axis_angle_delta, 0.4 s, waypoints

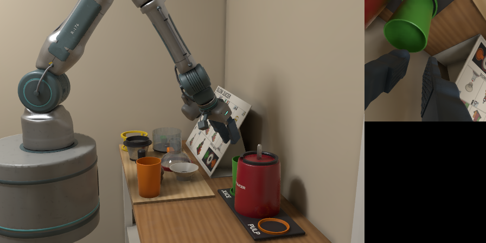R 550 -222 197, 56 8 -82, -19 98 -3, 22. Camera -262 -1336 610, 48 84 -25, 87 -50 0

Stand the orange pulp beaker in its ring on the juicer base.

position: -6.0 1.3 4.5; rotation: -0.09 0.58 -0.81 15.2
